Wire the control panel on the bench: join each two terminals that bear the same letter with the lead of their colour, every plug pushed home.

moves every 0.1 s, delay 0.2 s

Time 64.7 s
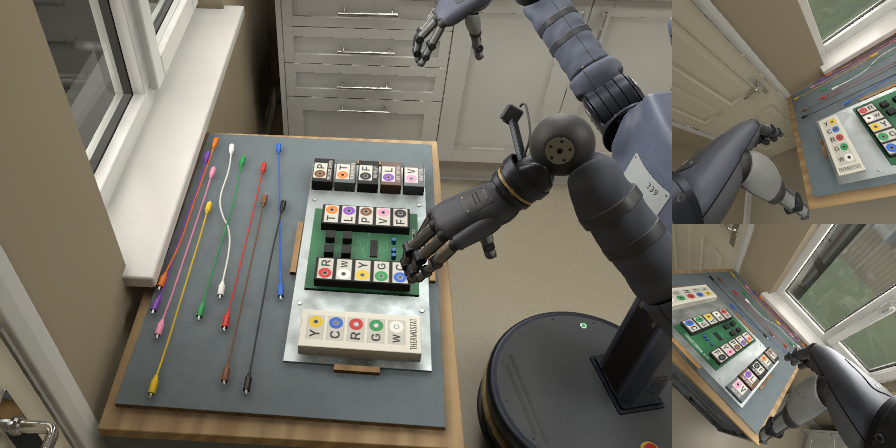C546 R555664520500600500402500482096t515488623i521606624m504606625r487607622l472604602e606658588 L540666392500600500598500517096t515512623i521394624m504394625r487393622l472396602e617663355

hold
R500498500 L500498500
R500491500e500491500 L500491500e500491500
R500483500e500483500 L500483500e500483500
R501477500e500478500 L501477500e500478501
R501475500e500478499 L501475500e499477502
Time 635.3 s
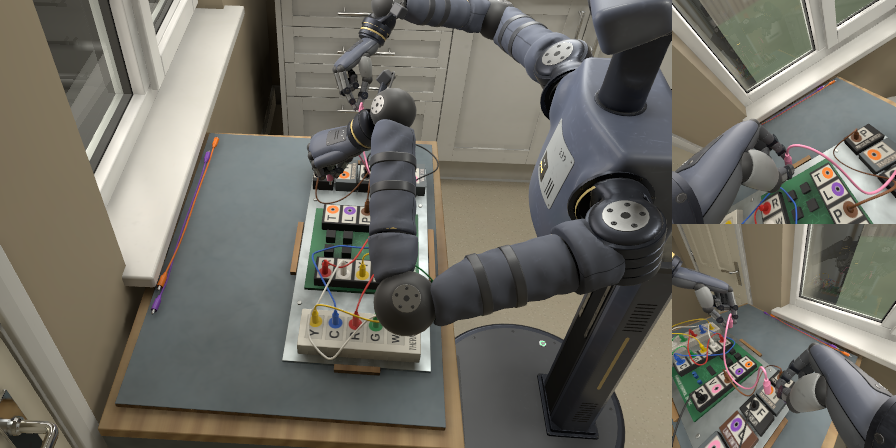C546 R513699528517583448406499467000t516545622i519553626m506545563r490543556l478542550e594684597 L499698474500597523599503488000t515462624i516441626m507455563r490457556l478458551e527688389

R534510481502495500500t502510496i503485493 L534511504514498497500
R530513483501495500500t502513495i503483493 L530514504512498498500t501490496
R526516486501496500500t502516493i503481491 L525517505510499498500
R521519488501498500500t502517493i503481491 L519520506506500498500
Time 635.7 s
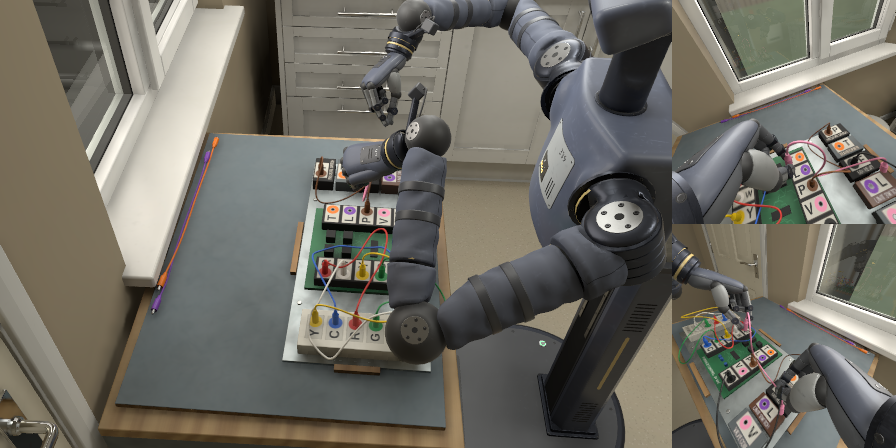C546 R529703520521586453408500460000t515543623i517552625m506545562r490543556l478542550e604680599 L515703476502590543600501492000t516463624i516441626m507455563r490457556l478458551e531700384

R516522489t502513495i502484493m500500499r500501499 L514523507503500499500e509515498
R513524491500499500500t501503498i500493497m500501498r500501498l500501498 L510525508501500499500e507512499
R511525492t501498500i499499499m500500499r500500499l501500500 L508525508
R509523493t500498500m500499503r500499502l501499502 L507523507
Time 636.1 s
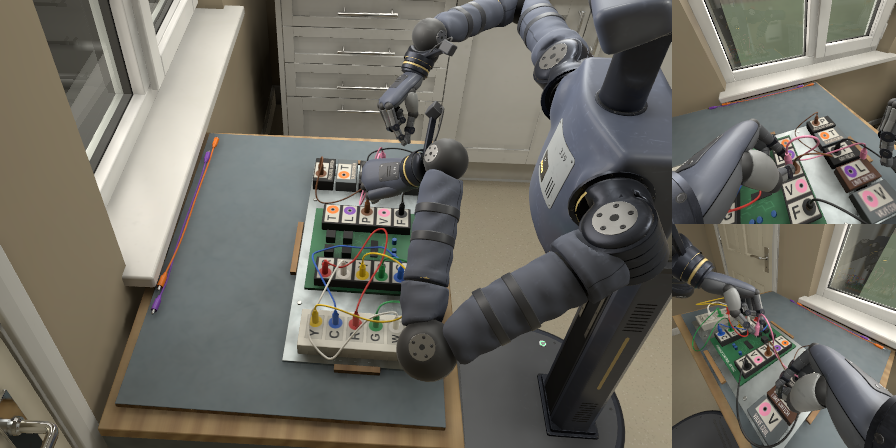C546 R538712515522586454410500457000t515544623i518552625m506545562r490544555l478542550e609676600 L522712479504586551600500493000t516463623i516441626m507455563r490457556l478458551e536709383

R507519494m500498505r500498504l501498504 L505519506
R506513495i500498500m500499505r500499504 L504513504
R504508497t500499501i500499501m500499511r500498509l501498508 L503508503
R502504499 L502504502
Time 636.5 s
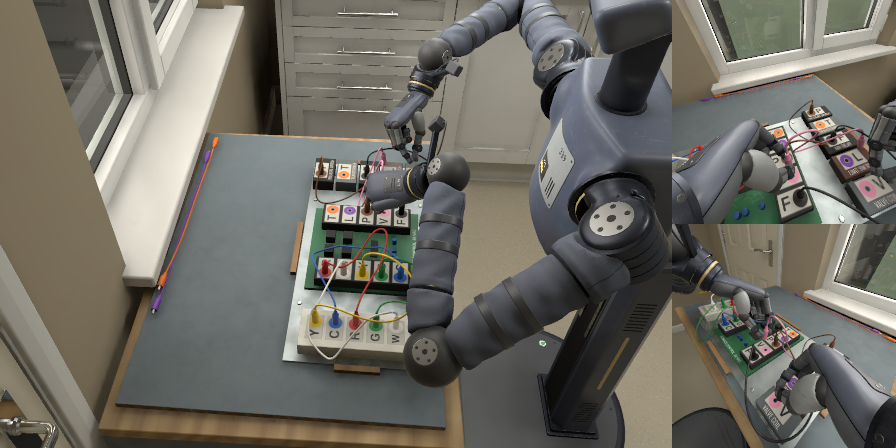C546 R541721512522586454410500457000t515541623i517553625m506544565r490542558l478541552e611676600 L525721482504586551600499493000t516463623i516441626m507455563r490457556l478458551e539715383

Rt500500501m500500506
Rt500502500
Rt501501500i500498500
Rt501507497i501490496m500500499r500500499l500500499
Rt502515494i503481492m500500497r500500497l500500497
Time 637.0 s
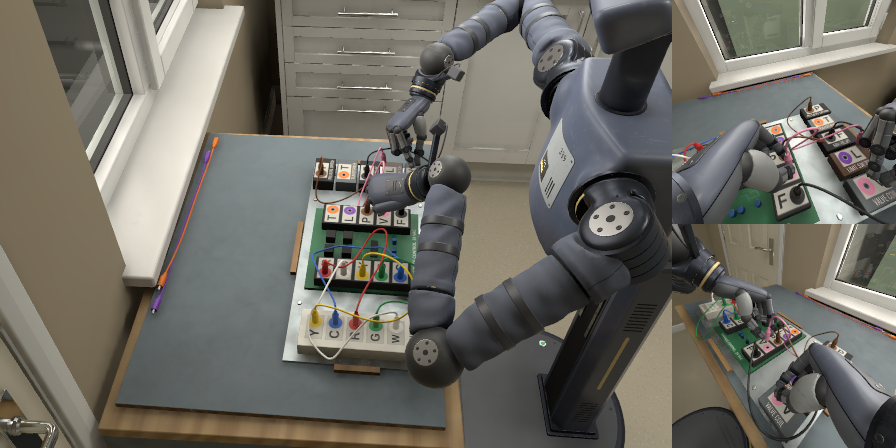C546 R542723512522586454410500457000t514540624i517553626m506543574r490540566l479539560e611676600 L526723483504586551600499493000t516463623i516441626m507455563r490457556l478458551e540716384

Rt502519493i503481492l501500497 Lt500490497
Rt501509497i501496498m500500497r500500497l501501497
Rt501504499i500502501m500500497r500500497l501501498
Rt502504499i501499500m500500497l500501498
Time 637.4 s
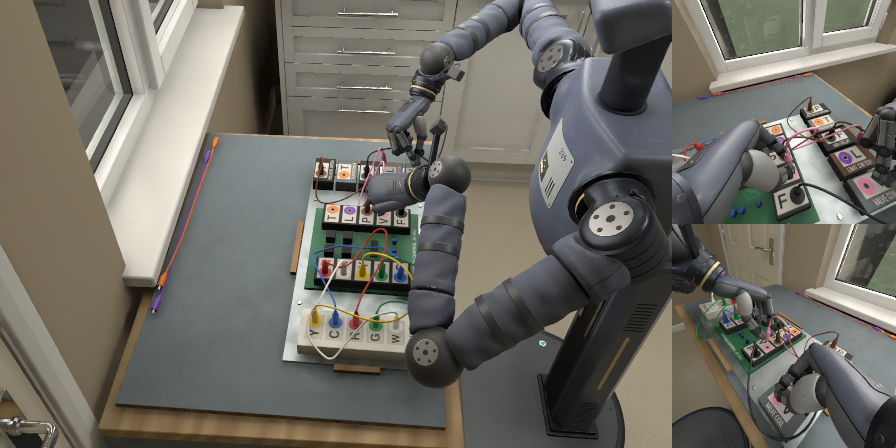C546 R542723512522586454410500457000t513539624i517547624m506543572r490540563l479539557e611676600 L526723483504586551600499493000t516463623i516441626m507455563r490457556l478458551e540716384

Rt501503499r500501499
R500497500t501500499i500500499m499500500l500500501 L500497500
R500492501t500493500i499508501m500500503r500500502l501499502 L499493499
R499486502t501489500i499514500m500500506l501498503 L499487498
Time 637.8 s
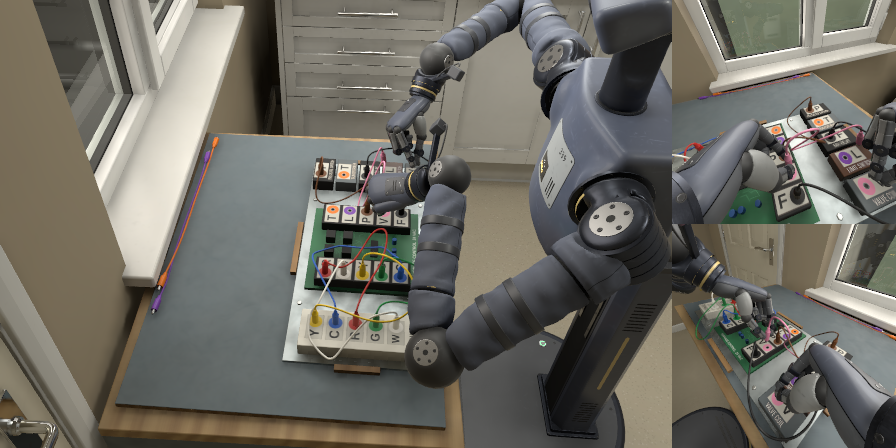C546 R542723512522586454410500457000t514540624i518551626m506543568r490541561l479540555e611676600 L526722483504586551600499493000t516463624i516441626m507455563r490457556l478458551e540716384

R498480502i498512500r500500502l500499503 L498482497
R498474503r500500502 L497478497
R498471504r500500502 L496474497
R497470504r500500502l500500501 L497472496
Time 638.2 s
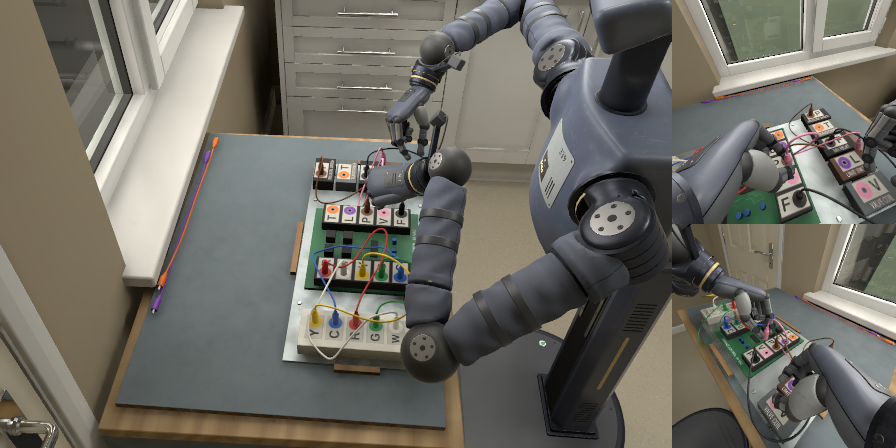C546 R541716513522586454410500457009t515530624i516564626m506543574r490541563l479539558e611675600 L525716482504586551600499493000t516463624i516441626m507455563r490457556l478458551e538714384

R497470505l500500501 L497472496
R496472509500501500500r500499501 L496471499e488479506
R494476514501502500500 L496469502500501500500e488479508
R492482521502503500500 L496466505501501500500e488479511
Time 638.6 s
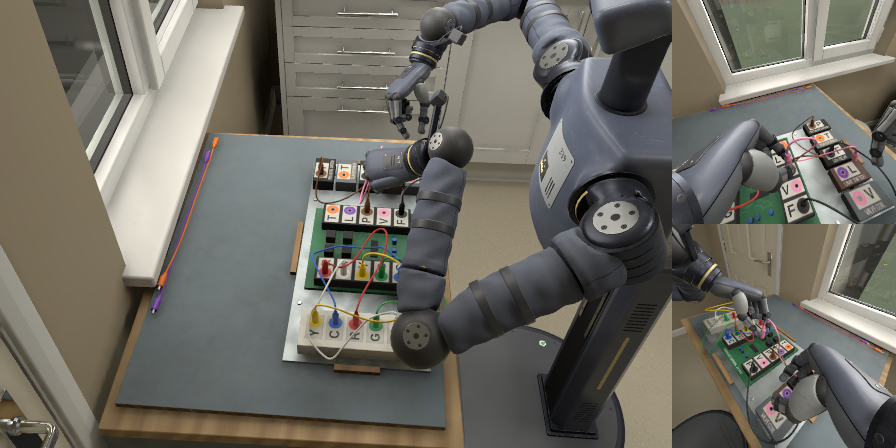C546 R540703515522586454410500457011t515529624i515565626m506544574r490541565l479539559e611673600 L523704480504586551600499493000t515463624i516441626m507455563r490457556l478458551e534708387

R490487527502504500500 L496465507501501500500e487472509
R488491532503505500500t500501500 L497463509501502501500e487464508
R487492535503506501500 L497461511502502501500e489465510
R488494535503506501500 L496462512502502500500e491463508
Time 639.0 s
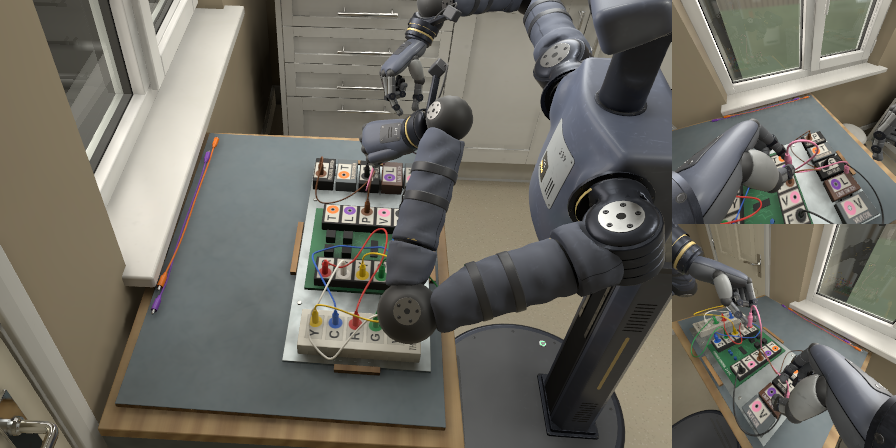C546 R536695525519588456408501462011t515529624i515565626m506544574r490540566l479539559e614670600 L522689483505586551600500491000t515463624i516441626m507455563r490457556l478458551e529697391

R487495535504506501500 L496462513502502500500e493463508
R485495532504506501500t500500501 L497464514502502501500e495466510
R484497528504506500500 L497466516502502501500e496463507
R482499522503506500500 L497468518502502500500e499459503
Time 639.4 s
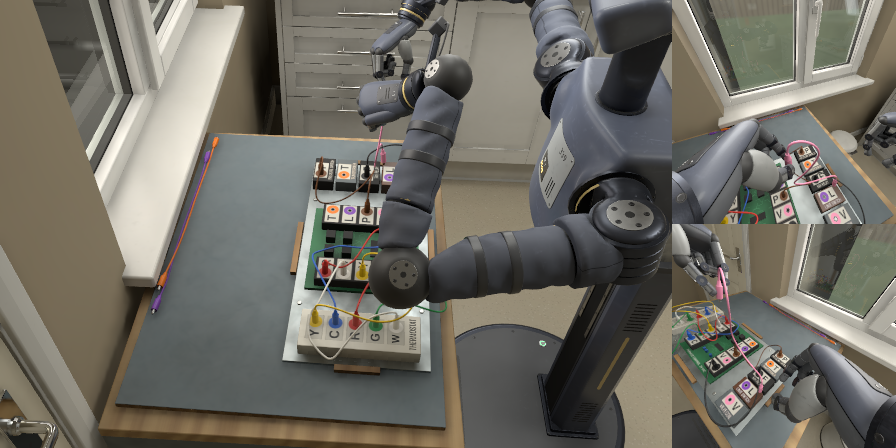C546 R530693540514590459404501471010t515530624i515565626m506544574r490540566l479539559e618666600 L520672488506584554599501488000t515463624i516441626m507455563r490457556l478458551e525680395

R481500518503506501500 L497469520502502500500e502456504
R480501515503506501500 L497471521502502501500e503462507
R479501514503506501500 L497472521502502501500t500489496i502512496e503472514
R479502513504505501500 L497472522502502501500t500490497i502511497
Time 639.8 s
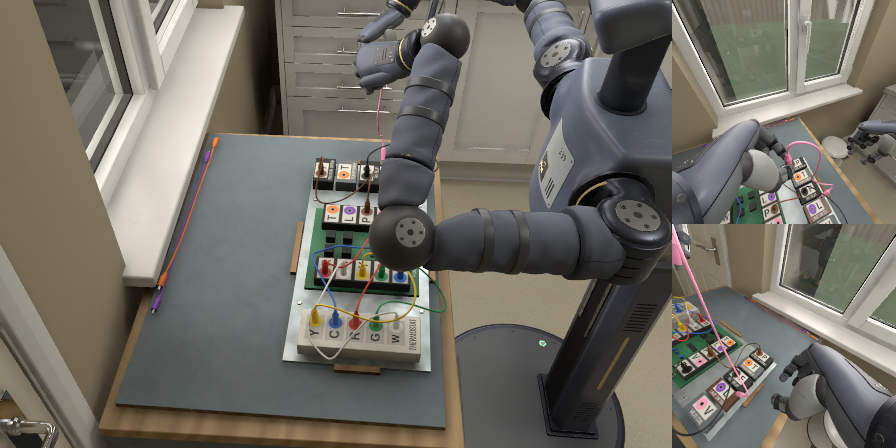C546 R522692550510592462402502479010t515530625i515565626m506544574r490540566l479539559e614670600 L519659497507583555599501485000t515463624i516441626m507455563r490457556l478458551e524663398

R479502513504505500500 L497473523502502500500
R479501513503506500500 L497472522503502500500
R479502513503506501500 L498472522503502501500
R479502512503505501500 L496475521502502501500
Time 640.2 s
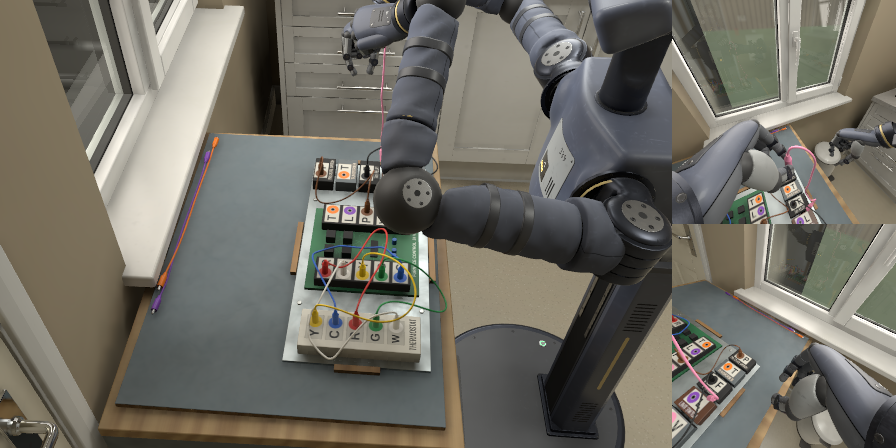C546 R513693556507594465401502488010t515530625i515565626m506544574r490540566l479539559e606676600 L518647507509582557598502482000t514463624i516441626m507455563r490457556l478458551e525652406

R479502511503505501500 L492478519
R478503509503505501500 L486483516502501501500
R478504506503504501500 L480488513e505488508
R478504503503504501500 L472494510i501510497e506485502
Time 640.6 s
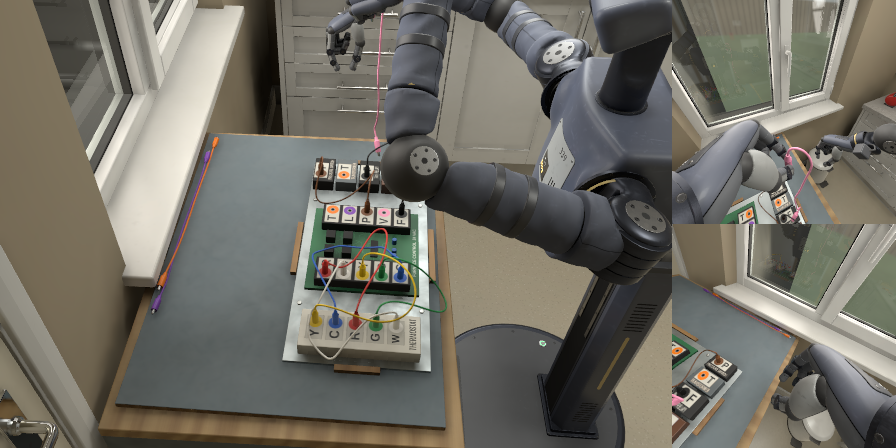C546 R503694562503595469400502496010t515530625i515565626m506544574r490540566l479539559e597681598 L515636516509580559598504479000t514463624i516441626m507455563r490457556l478458551e528646415

R478504502502504500500 L468498507t502488496i501511496e506484500
R478505502502503500500 L466500506t503486495i502513495e506486501
R477505501502503501500 L465501506t503484494i503515495e506486504
R478505501502503501500 L465502506t503482493i503517494e507488507
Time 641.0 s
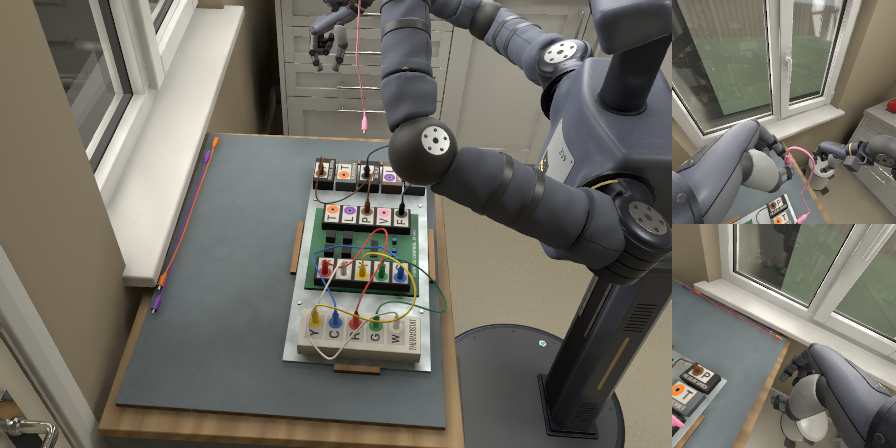C546 R493696563501596472400501501010t515530625i515565626m506544574r490540566l479539559e588684595 L503634520509580559598504479000t514463624i516441626m507455563r490457556l478458551e530640417

R479505501502503501500 L466501505t503480492i503519493e507489511
R481504501 L468502502t503479491i503521491e505493512
R483503501501502500500 L472503501e505495511
R487504501501502500500 L475505497t503481493i502519493e503497507
